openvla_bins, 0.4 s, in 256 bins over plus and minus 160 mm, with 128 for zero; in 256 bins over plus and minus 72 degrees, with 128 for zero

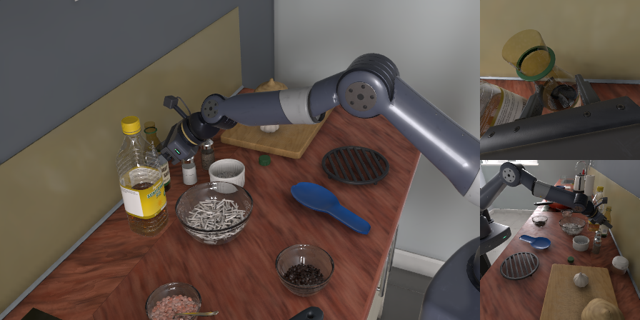R -212 2 1204, -76 48 43, 12 -55 83, 55. Camera 757, -5 -83 -55

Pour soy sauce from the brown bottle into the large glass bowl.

143 90 96 128 123 125 108
